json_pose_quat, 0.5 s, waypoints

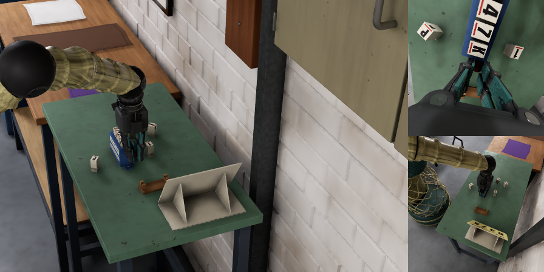R 758 -86 61, 1 -1 -100, 100 2 0, 16. Camera 322 -1646 1166, 32 77 -54, 93 -37 2
{"arm": {"position": [0.758, -0.086, 0.061], "rotation": [0.005, 0.700, 0.714, -0.002], "gripper": 0.016}}

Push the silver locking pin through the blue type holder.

{"arm": {"gripper": 0.032}}
